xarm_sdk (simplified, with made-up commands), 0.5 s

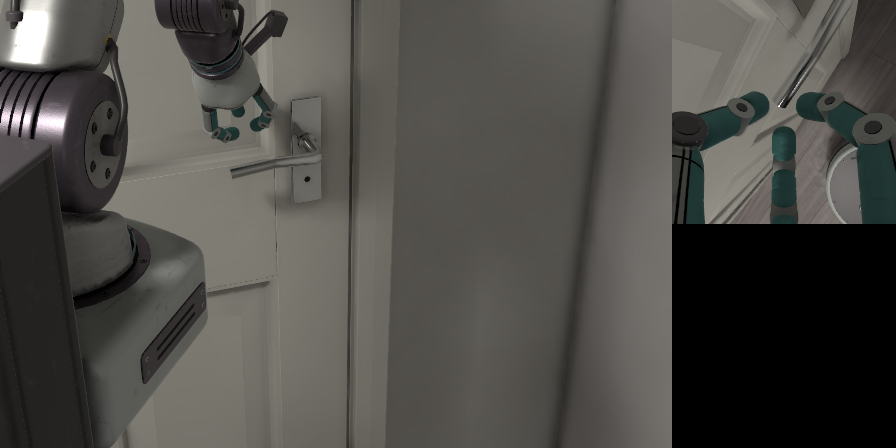R 525 47 1095, 56 5 -82, -67 -56 -49, 19, tips 0 -17 123, 14 8 123, -13 8 123. Camera -547 -430 1619, 82 28 -49, 32 -95 0
arm.set_servo_cartesian([524.8, 46.7, 1095.2, -149.2, -16.3, -59.3])
arm.set_gripper_position(134)
arm.move_thumb(0.0, -17.2, 122.8)
arm.move_index(13.5, 7.8, 122.9)
arm.move_middle(-13.5, 7.8, 122.9)

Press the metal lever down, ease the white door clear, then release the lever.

arm.set_servo_cartesian([532.5, 53.2, 1076.6, -147.7, -15.8, -60.5])
arm.set_gripper_position(151)
arm.move_thumb(0.0, -17.9, 123.0)
arm.move_index(15.0, 8.4, 123.4)
arm.move_middle(-15.0, 8.4, 123.4)
